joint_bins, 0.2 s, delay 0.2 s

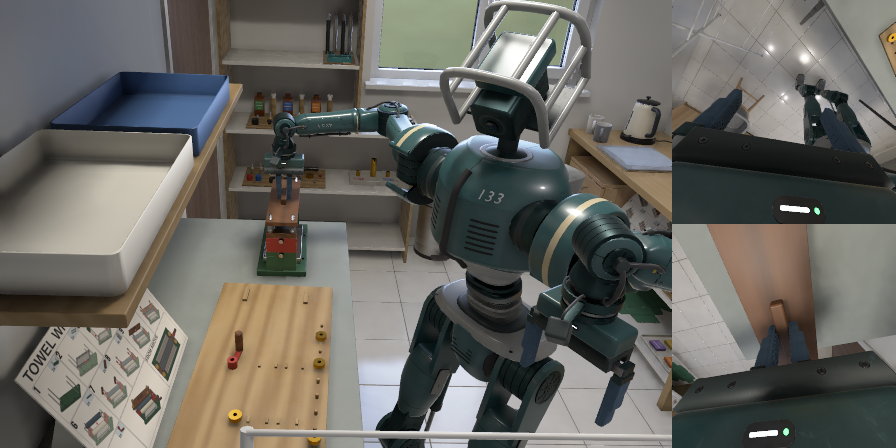R joints 89 120 -93 98 -91 87 -81, 182 -639 195, -1 -1 -100, 86 -50 0, 15. L joints 19 104 6 121 115 -103 33, 298 388 370, 0 0 -100, 0 -100 0, 110. Torso joints 485. Base. Camera 864 690 887, -48 -74 -47, -85 53 4

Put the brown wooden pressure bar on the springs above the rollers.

128 128 128 128 128 128 128 71 128 128 128 128 128 128 128 255 128 128 128 128
